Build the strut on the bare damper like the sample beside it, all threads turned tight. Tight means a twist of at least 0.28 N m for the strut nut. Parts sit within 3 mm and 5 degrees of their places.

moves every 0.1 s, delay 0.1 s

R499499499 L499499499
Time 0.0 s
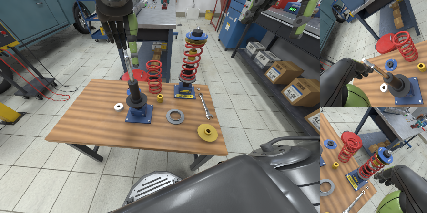C550 R560517327500600500466500594096t515488623i521606624m504606625r487607622l472604602e619516272 L478535333499600500534500406096t515512623i521394624m504394625r487393622l472396602e419503276

B502501495
B506503484
B513506468
B519508453
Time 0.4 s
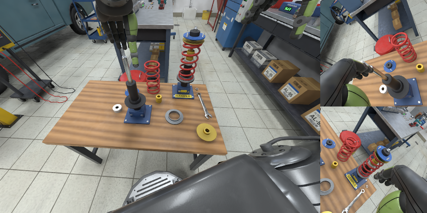C550 R560517327499600500466500594096t515488623i521606624m504606625r487607622l472604602e618516274 L478535332499600500534501406096t515512623i521394624m504394625r487393622l472396602e418503275

B524510441
B526511434
B527512432
R500499500 B527511432
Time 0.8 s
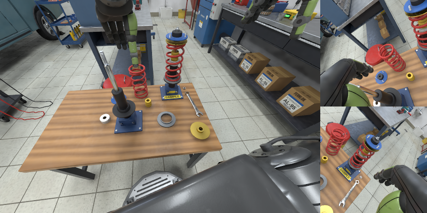C550 R560517327500600500466500594096t515488623i521606624m504606625r487607622l472604602e619516274 L478535332499600500534500406096t515512623i521394624m504394625r487393622l472396602e419503272

B526510437
B522509446
B516507459
B510505473
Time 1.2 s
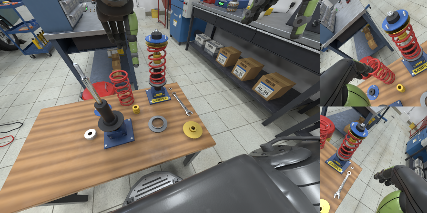C550 R561517327499600500466500594096t515488623i521606624m504606625r487607622l472604602e619516272 L478535332499600500534500406096t515512623i521394624m504394625r487393622l472396602e420503275

hold
hold
hold
hold
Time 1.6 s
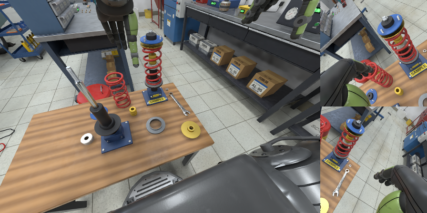C550 R561517327499600500466500594096t515488623i521606624m504606625r487607622l472604602e619516272 L478535332499600500534500406096t515512623i521394624m504394625r487393622l472396602e419503276

L498500501
hold
hold
hold
